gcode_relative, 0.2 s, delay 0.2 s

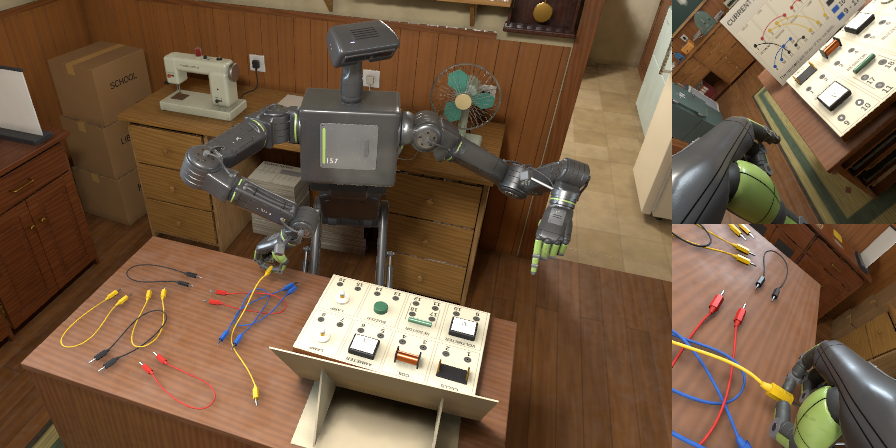R 334 -196 825, 0 0 -100, -36 -93 0, 1, tips 17 35 106, 19 56 108, 7 45 62, -10 42 56, -22 42 51. L 382 503 968, 0 -1 -100, -92 39 0, 72, tips 15 12 123, 15 -106 124, 6 -44 74, -10 -40 66, -22 -39 60. Base. Camera 1494 65 1827, -81 -6 -58, -8 100 1

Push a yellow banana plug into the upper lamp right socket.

T1 G91 G1 X1.5 Y0.0 Z6.3 A-0.3 B-0.6 C-4.0 S0.0
T2 G91 G1 X-0.4 Y-15.0 Z1.6 A1.2 B-0.3 C-4.0 S67.8
T2 M100 (thumb) 0.1 -3.7 0.9
T2 M100 (index) -0.1 4.1 0.7
